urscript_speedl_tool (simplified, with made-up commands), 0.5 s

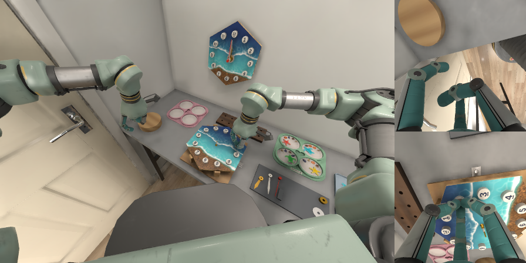R 185 480 344, 0 100 0, -95 0 -32, 1, tips 0 -8 147, 9 4 147, -6 5 147. L -248 409 387, -18 98 7, 91 19 -36, 46, tips 0 -29 102, 28 -16 147, -28 -16 147. Base. Camera 560, 0 76 65, 100 0 0

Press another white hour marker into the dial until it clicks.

right: speedl(in_tool([-0.098, -0.014, -0.010, 0.00, 0.00, 0.00]), a=5)
right: rq_move(254)
right: set_thumb([0.000, 0.000, 0.000])
right: set_index([0.000, 0.000, 0.000])
right: set_middle([0.000, 0.000, 0.000])
left: speedl(in_tool([0.000, 0.001, -0.001, 0.00, 0.00, 0.00]), a=5)
left: rq_move(173)
left: set_thumb([0.000, 0.000, 0.000])
left: set_index([0.000, 0.000, 0.000])
left: set_middle([0.000, 0.000, 0.000])
set_base([0.000, 0.000, 0.000])
